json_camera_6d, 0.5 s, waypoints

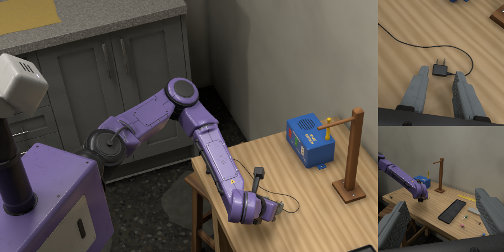R -66 319 1104, 62 -50 60, 75 16 -64, 94. L 226 216 1719, 47 8 88, 82 31 -47, 36. Camera 1339, -8 -75 -65
{"right": {"position": [-0.066, 0.319, 1.104], "rotation": [-0.227, -0.853, -0.471, 0.748, 0.157, -0.645], "gripper": 0.094}, "left": {"position": [0.226, 0.216, 1.719], "rotation": [0.315, -0.946, -0.080, 0.825, 0.314, -0.470], "gripper": 0.036}}

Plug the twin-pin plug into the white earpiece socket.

{"right": {"position": [-0.066, 0.319, 1.104], "rotation": [-0.227, -0.852, -0.471, 0.748, 0.157, -0.645], "gripper": 0.094}, "left": {"position": [0.237, 0.217, 1.739], "rotation": [0.277, -0.954, -0.111, 0.840, 0.296, -0.454], "gripper": 0.036}}
